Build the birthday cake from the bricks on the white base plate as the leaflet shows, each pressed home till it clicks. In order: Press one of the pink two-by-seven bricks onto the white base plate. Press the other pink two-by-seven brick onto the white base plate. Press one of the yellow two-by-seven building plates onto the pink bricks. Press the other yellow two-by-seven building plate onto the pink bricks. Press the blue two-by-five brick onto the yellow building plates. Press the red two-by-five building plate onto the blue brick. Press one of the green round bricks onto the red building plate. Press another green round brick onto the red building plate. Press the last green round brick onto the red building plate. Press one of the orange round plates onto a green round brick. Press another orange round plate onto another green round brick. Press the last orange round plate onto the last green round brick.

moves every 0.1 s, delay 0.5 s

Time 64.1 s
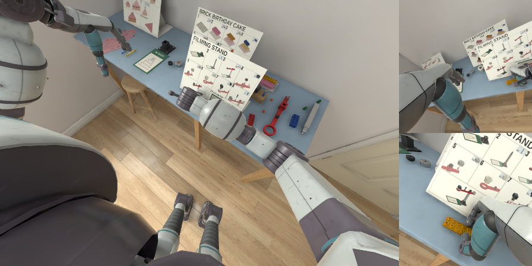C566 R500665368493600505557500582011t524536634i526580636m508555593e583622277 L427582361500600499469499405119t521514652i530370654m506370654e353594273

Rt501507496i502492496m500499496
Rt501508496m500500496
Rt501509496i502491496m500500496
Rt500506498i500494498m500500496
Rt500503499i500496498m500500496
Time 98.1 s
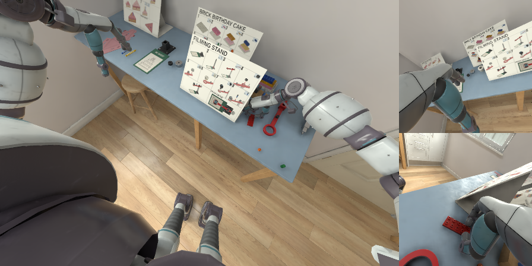C566 R580665352497600491405500532006t524539633i527577636m509554593e647587250 L427581361500600499469499405119t521514652i530370654m506370654e353594273

Rt501508497i501492497m500500496
Rm500500496
Rm500500496
Rt501509497m500500496
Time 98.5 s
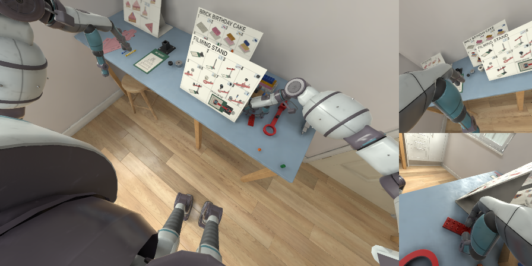C566 R580665352497600491405500532006t524538633i527576635m509554591e647587250 L427582361500600499469499405119t521514652i530370654m506370654e353594273

hold
R500498500i502491496m500500496
R501494499
R505489498i502491495m500501497
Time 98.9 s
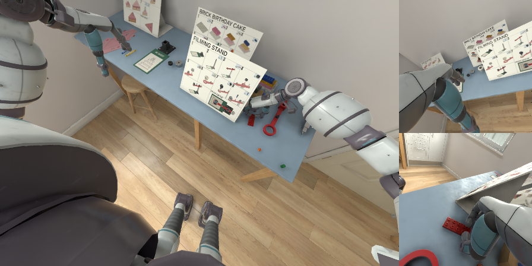C566 R580665352497600491405500532006t524538633i526575636m509554585e647587250 L427582361500600499469499405119t521514652i530370654m506370654e353594273

R511486497
R511482497
R507476499500501500500
R504471505500505500500
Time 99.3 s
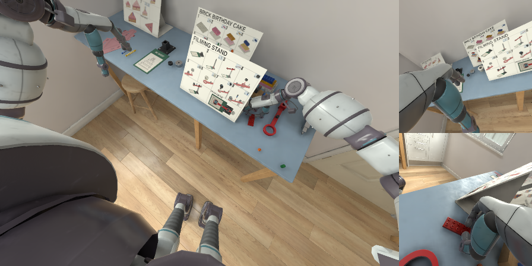C566 R580664352497600491405500532006t524538633i527576636m509554581e647587249 L427582361500600499469499405119t521514652i530370654m506370654e353594273

R506467512500511500500e509484499
R510469518500516500500
R513475521501519499500
R513484522501520499500
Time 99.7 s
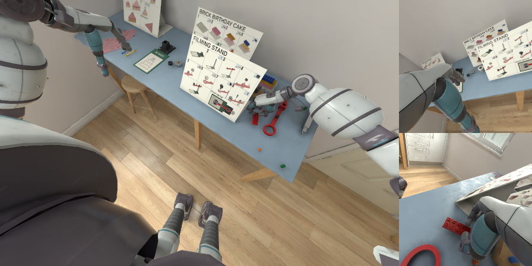C566 R584657351497600492405500532006t524538633i527575636m509555579e649584248 L427581361500600499469499405119t521514652i530370654m506370654e353594273

R513488522501520499500
R513491522501519499500
R513492523502519499500
R512494523502520500500
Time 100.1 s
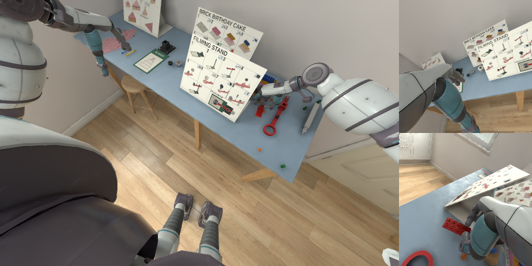C566 R588643357497600493414501551006t524538633i527575636m509555579e653577247 L427581361500600499469499405119t521514652i530370654m506370654e353594273

R512496522502520500500
R513498522502520499500e500496504
R513498522501520499500
R513499522501520499500
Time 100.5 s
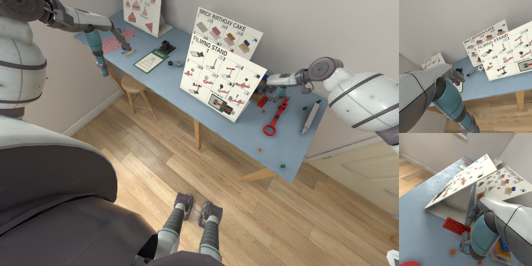C566 R593639366496600494432501573006t524538633i527575636m509555579e654576247 L427581361500600499469499405119t521514652i530370654m506370654e353594273

R512500522501520499500
R512500522502520499500
R513501522502520500500
R513502522501520500500
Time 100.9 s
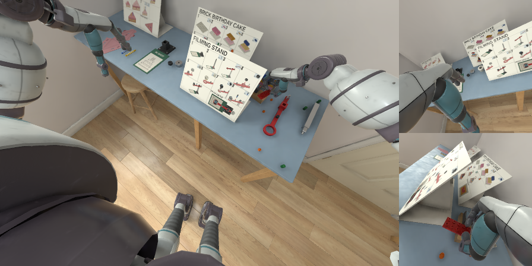C566 R598638376495600496456501590006t524538633i527575636m509555579e653574249 L427581361500600499469499405119t521514652i530370654m506370654e353594273

R512501522501519499500
R512502523501520499500
R512503523501520500500e489505516
R513504522501520500500e488504517
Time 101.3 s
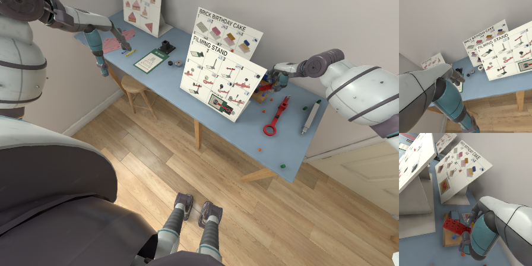C566 R603638385494600499483500599006t524538633i527575636m509555579e651576253 L427581361500600499469499405119t521514652i530370654m506370654e353594273

R512503522501520499500
R512505522500520499500
R512507522500520500500
R512509522501519500500
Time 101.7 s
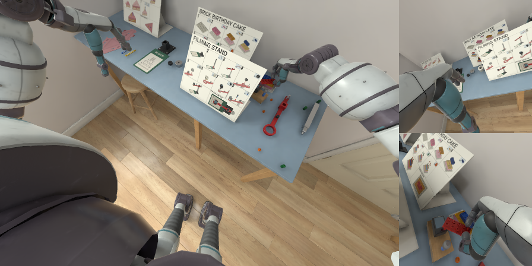C566 R608638394493600501508500600006t524538633i527575636m509555579e648578257 L427581361500600499469499405119t521514652i530370654m506370654e353594273

R511514520501518500500
R509518516500515500500
R506521509500509499500
R503518504500504499500e494505505
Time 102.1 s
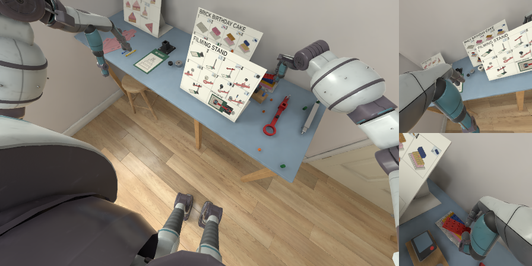C566 R614640404492600503539500592006t524538633i527575636m509555579e640581267 L427582361500600499469499405119t521514652i530370654m506370654e353594273

R501510500
hold
hold
hold
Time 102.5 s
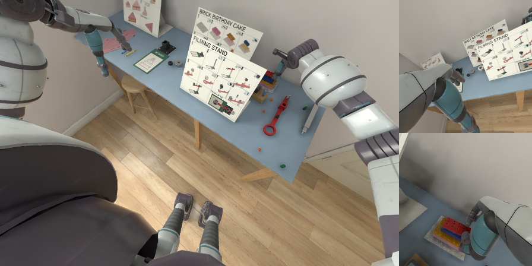C566 R618647411492600505557501582006t524538633i527575636m509555579e633585273 L427582361500600499469499405119t521514652i530370654m506370654e353594273

R499504501501502500500
R500506502502504501500
R500506501
R500504500500501500500
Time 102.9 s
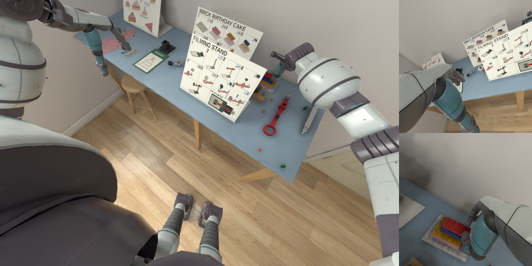C566 R618648411492600505558500581006t524538633i527575636m509555579e633585274 L427581361500600500469499405119t521514652i530370654m506370654e353594273

R500504500
R500505500
hold
hold
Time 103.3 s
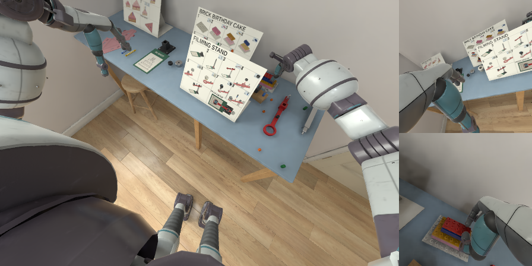C566 R618650411492599507561500579006t524538633i527575636m509555579e632586273 L427581361500600499469499405119t521514652i530370654m506370654e353594273

hold
R500501499
R500500499
R501499500500501500500
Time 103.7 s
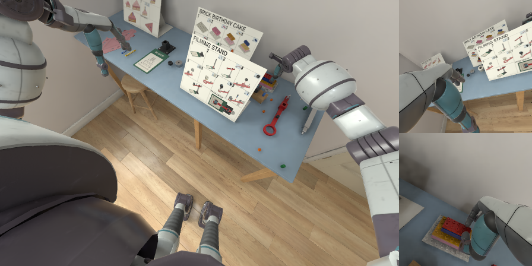C566 R618651412492599507561500579006t524538633i527576636m509555579e632586274 L427581361500600499469499405119t521514652i530370654m506370654e353594273

R501499500
R500500500
R500502499
R500503500
R500503500
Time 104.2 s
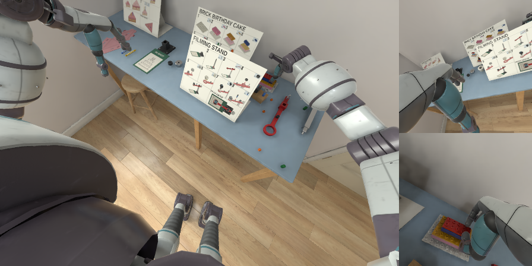C566 R618651411492599507562500579006t524538633i527575636m509555579e632586273 L427581361500600499469499405119t521514652i530370654m506370654e353594273

hold
hold
R500500500
hold
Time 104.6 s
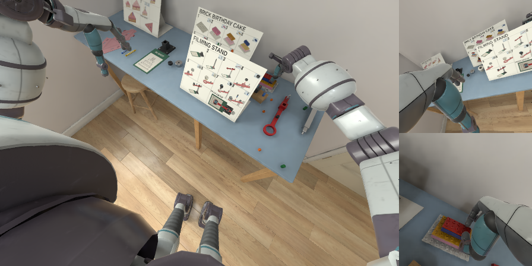C566 R618651411492599507562500579006t524538633i527576635m509555579e632587274 L427581361500600499469499405119t521514652i530370654m506370654e353594273

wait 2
R500501500t500505498i501494497
R500502500t500501500i500499500
Rt500499500i500501500
hold
Rt500498500i500502500
hold
Rt500496500i499504500
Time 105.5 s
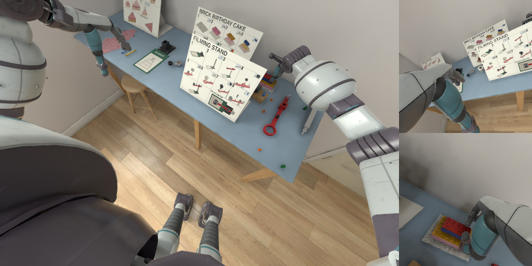C566 R618651411492599507562500579007t524538633i527575636m509555579e632587274 L427581361500600499469499405119t521514652i530370654m506370654e353594273

Rt500496500
Rt500496501i499504501
hold
Rt500501500m500499514
Ri500499499m500499513
R500499500t500504499i501496499m500500508
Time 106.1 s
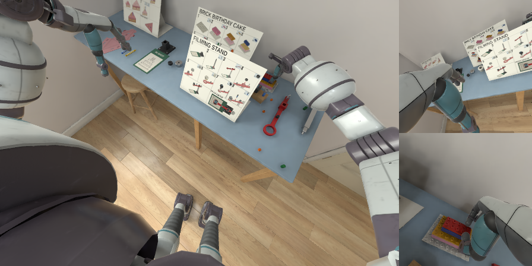C566 R618651411492599507562500579011t524535633i526579635m509555579e632587274 L427581361500600499469499405119t521514652i530370654m506370654e353594273

R500496500t500504499i501495498m500501497
R497494503i501495498m500500496
R488494509499500499500t501505498i501494498m500500496
R482495512i501495498m500500496
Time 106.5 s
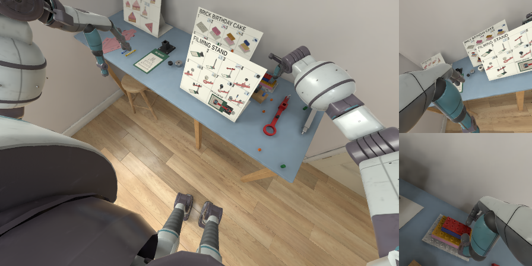C566 R618652411492599507562500579013t524534633i526581636m509553587e632587274 L427581361500600499469499405119t521514652i530370654m506370654e353594273

Rt500504498m500500496
R496499502i500496499m500500496
Rt500503499i500497499m500501497
Rm500501499
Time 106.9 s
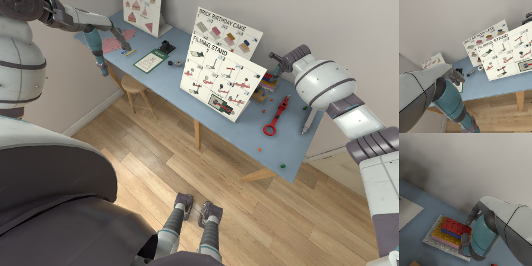C566 R616650413492599506562500579012t524534634i526580635m509554587e630586275 L427581361500600499469499405119t521514652i530370654m506370654e353594273

Rt500502499m500500501
Rm500500502
Rm500500503
Rt500505498i501495498
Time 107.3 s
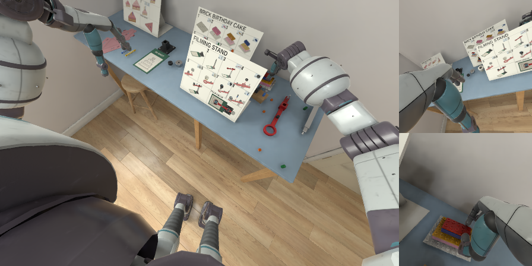C566 R613649414493600506562500579012t524534633i526580636m509555582e628586277 L427581361500600499469499405119t521514652i530370654m506370654e353594273

Rt501508497i502492496m500499500
Rt501510496i502490495m500500497
Rm500500496
R500503500i501490496
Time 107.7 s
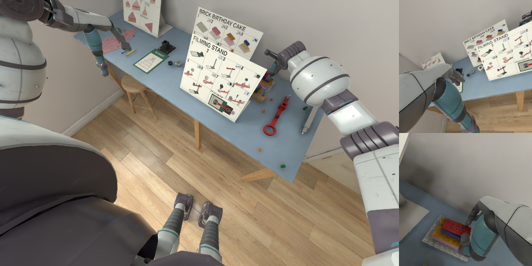C566 R613649414493600506562500579013t524534634i526580636m509555584e629586277 L427581361500600499469499405119t521514652i530370654m506370654e353594273

R500505500m500501497
R500508500
R500508501
R500510500
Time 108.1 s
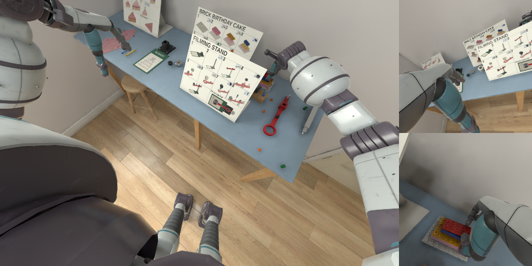C566 R613649414493600506562500579013t525534634i526580636m509555582e628586278 L427581361500600499469499405119t521514652i530370654m506370654e353594273

R500511500
R500515500
R500518500
R500521500e497504501
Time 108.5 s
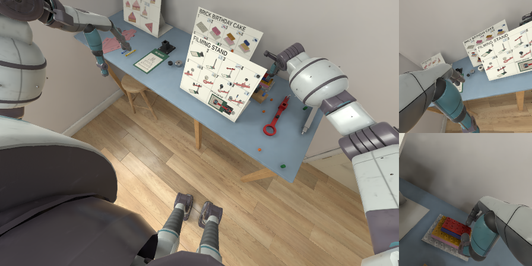C566 R613651414493600506562500579013t524534634i526580636m509556579e628587278 L427581361500600499469499405119t521514652i530370654m506370654e353594273

R501523500
R501523501
R501522501
R502516501
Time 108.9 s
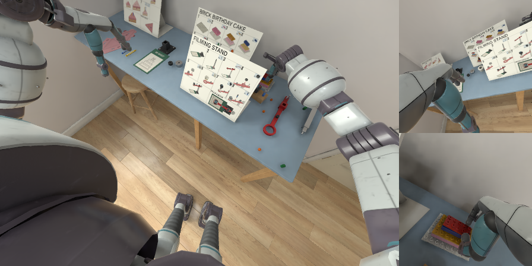C566 R613653416493600507562499579013t524535632i526581636m509556579e627589279 L427581361500600500469500405119t521514652i530370654m506370654e354594274

R502508501
R502501501
R501494501
R501493501
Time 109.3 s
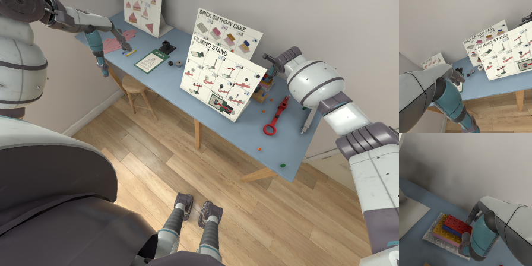C566 R613654416493599507562499579013t524536630i526582636m509556579e628588279 L427581362500600500469500405119t521514652i530370654m506370654e354594274

hold
hold
hold
hold
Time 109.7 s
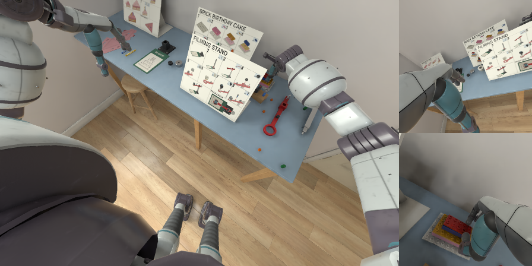C566 R613652414493600506562500579013t524535632i526581636m509556579e628587277 L427581361500600499469499405119t521514652i530370654m506370654e353593273

R500500500
hold
R500502500
R500507500
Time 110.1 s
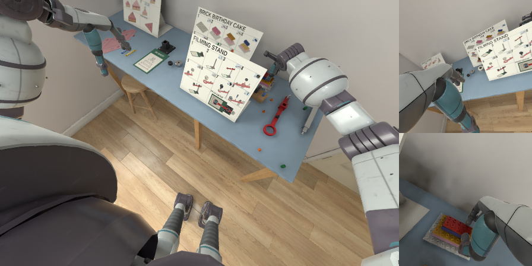C566 R613651415493600506562500579013t524535633i526580636m509556579e628587278 L427581361500600500469500405119t521514652i530370654m506370654e353594273

R500511499
R499512499
R499515499
R500520499
R500523499
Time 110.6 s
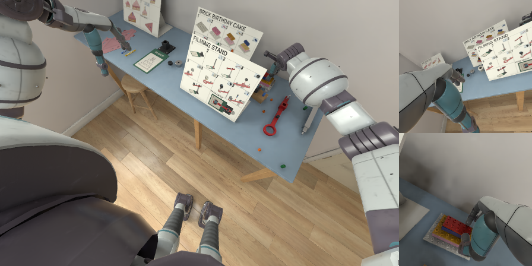C566 R613652415493600506562500579013t524535633i526580636m509556579e627587278 L427581361500600500469499405119t521514652i530370654m506370654e353594273

R500525500
R501525501e496504502
hold
R500520499
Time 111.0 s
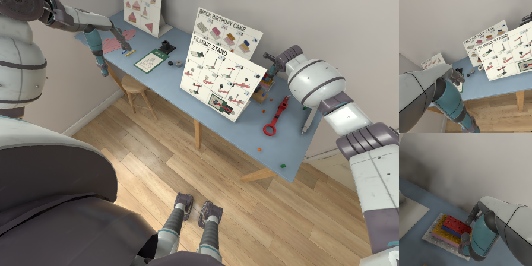C566 R613653416493600507562499579013t524535631i526582636m509556579e627589279 L427581361500600500469500405119t521514652i530370654m506370654e353594274

R499520498
hold
R500519499
R500512500
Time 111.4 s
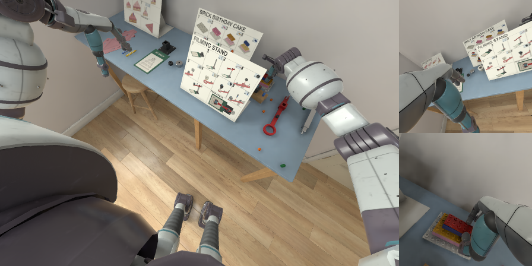C566 R613655416493599507562499578012t524536631i526580633m509556579e627588279 L427581362500600500469500405119t521514652i530370654m506370654e354594274

R500504500
R500496500
R500490500t501507499i502491498
R499490499t500505499i501493498m500500501
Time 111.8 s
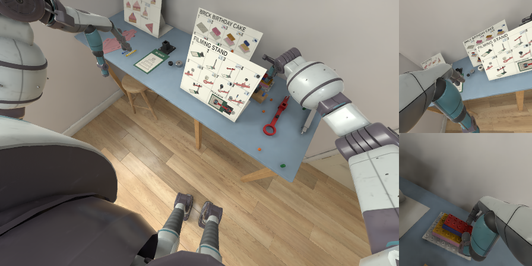C566 R613655416493599508562499578012t524536630i526581633m509556579e627589279 L427581362500600500469500405119t521514652i530370654m506370654e354594274

R500494499t501504499i501495498m500499502
R500500499t500505498i500495498m500499503
hold
Rt501507497i501494497
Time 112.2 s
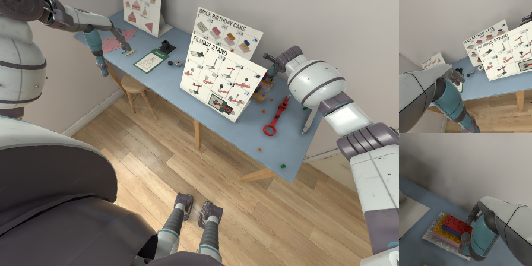C566 R613653414492600506562500579012t524535633i526580635m509556579e627588277 L427581361500600499469499405119t521514652i530370654m506370654e353593273

hold
hold
R500502499t501508496i501492497m500500499
hold
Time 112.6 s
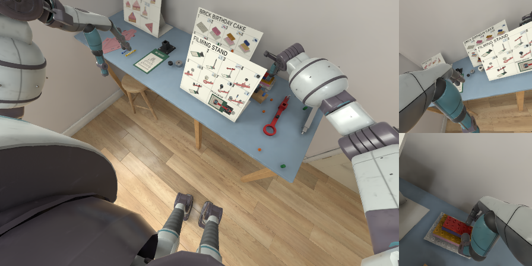C566 R613651415493600506562500579012t524535634i526579635m509555582e628587278 L427581361500600500469500405119t521514652i530370654m506370654e353594273

Rt501510496m500501498
hold
hold
R500500500
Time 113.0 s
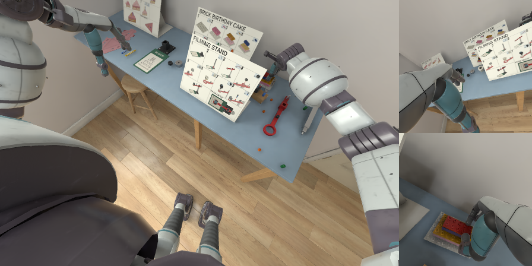C566 R613651415493600506562500579012t524535634i526579635m509555582e628587278 L427581361500600500469499405119t521514652i530370654m506370654e353594273

Ri501491497m500500499
R500503500
R500508500
R500512499
R500514499
R499517499
R499520499
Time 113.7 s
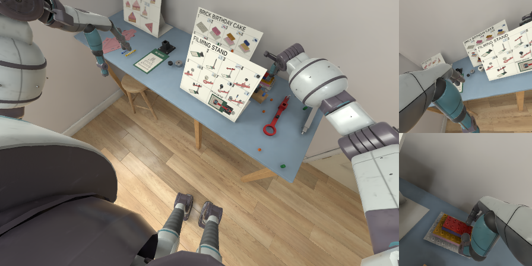C566 R613651415493600506562500579012t524535634i526579635m509556580e628587278 L427581361500600499469499405119t521514652i530370654m506370654e353594273

R500524499499500499500e496505501
R500526499
R501526500t501508499m500500499
Rt501505500i501492499m500500501
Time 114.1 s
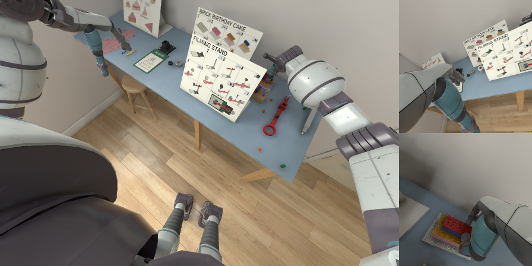C566 R613654415492600506562500579012t524535633i526580635m509556579e627589278 L427581361500600500469500405119t521514652i530370654m506370654e353594273

R500525500t501503501i501494500m500499503
R499525498m500499504
R500525499m500499504
R500523500
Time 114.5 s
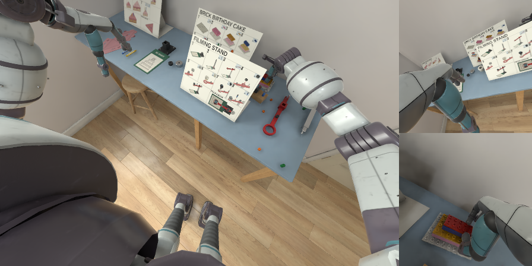C566 R614655416493600507562499578012t524535631i526581634m509556579e627589280 L427582362500600500469500405119t521514652i530370654m506370654e354594274

R500516500m500500503
R500507500
R500498500
R500491500
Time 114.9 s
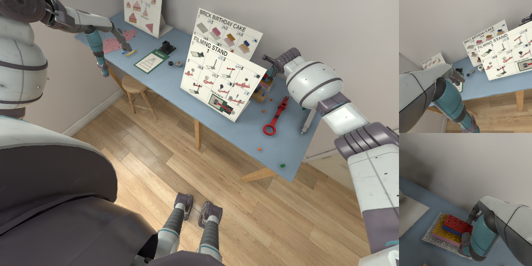C566 R613655416493600507562499578012t524536630i526582633m509555582e627589279 L427582362500600500469500405119t521514652i530370654m506370654e354594274

R499491500
hold
Rt501506498i501494498m500500499
Rm500500498
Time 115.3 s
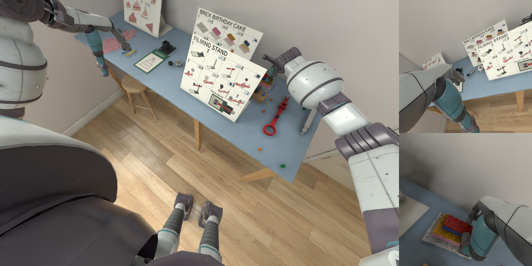C566 R613654415493600506562500578012t524535632i526581634m509555586e627588278 L427581361500600499469499405119t521514652i530370654m506370654e353594273

Rt501507497i501494498
Rt501508497i501493498m500500498
R500502499
R500503499t501509497i501492497m500501498
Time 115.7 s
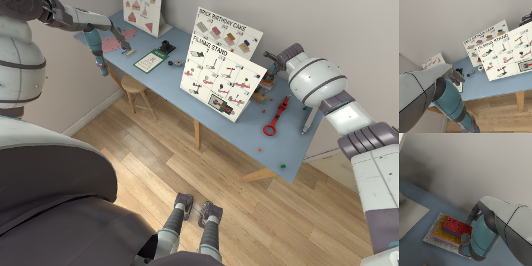C566 R613651415493600506562500579012t524534633i526580635m509555586e628587278 L427581361500600500469500405119t521514652i530370654m506370654e353593273

R500505499
R500506500t501510496i501491496m500501497
hold
hold
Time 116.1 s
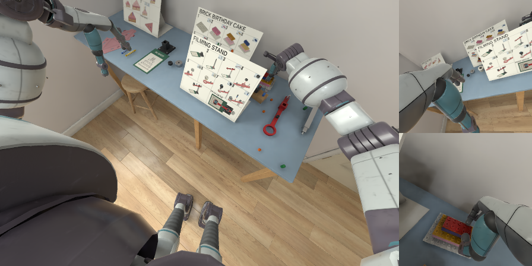C566 R613652415493600506562500579012t524534633i527579635m509555584e627587278 L427581361500600500469499405119t521514652i530370654m506370654e353594273

hold
Rt501505498i501495498
Rt500499500i500499500
Ri500501500
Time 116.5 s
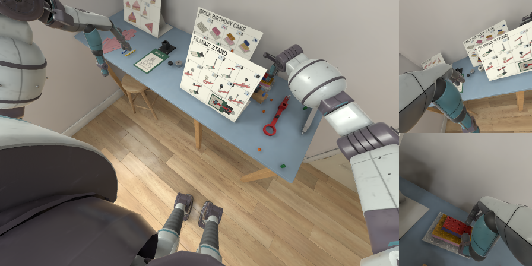C566 R613653415493600506562500579012t524535633i526579636m509556581e627588278 L427581361500600500469500405119t521514652i530370654m506370654e353594273

Rt500499500
Rt500499500i500501500
Rt500498500i500501500
Rt500497500i500502500
Rt500499500i500502499
